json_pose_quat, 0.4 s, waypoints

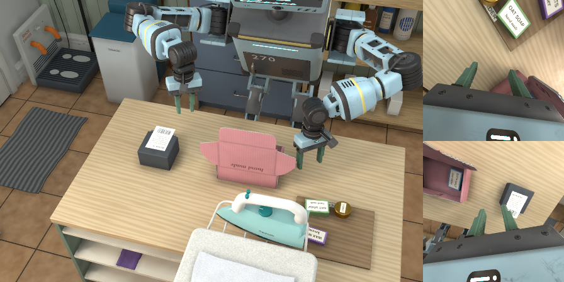R 528 -235 253, 14 1 -99, 53 -85 7, 34. L 536 200 111, 15 5 -99, 64 -77 6, 68. Base. Camera 1638 224 1363, -65 -22 -73, -28 96 -4
{"right": {"position": [0.528, -0.235, 0.253], "rotation": [0.016, 0.959, 0.275, 0.070], "gripper": 0.034}, "left": {"position": [0.536, 0.200, 0.111], "rotation": [0.003, 0.937, 0.342, 0.078], "gripper": 0.068}, "base": [0.000, 0.000, 0.000]}

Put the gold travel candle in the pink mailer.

{"right": {"position": [0.528, -0.236, 0.253]}, "left": {"position": [0.639, 0.331, 0.100], "rotation": [0.005, 0.846, 0.532, -0.002]}}
